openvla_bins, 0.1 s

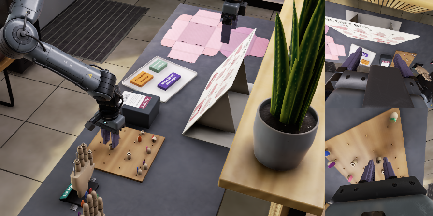R -181 118 1613, -3 77 64, -87 -34 37, 27. L 229 -260 1575, -3 77 63, -35 58 -73, 94. Base. Camera 1163, 3 -77 -63

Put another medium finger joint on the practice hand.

128 130 130 128 128 128 74 128 128 128 128 128 128 255 128 128 128
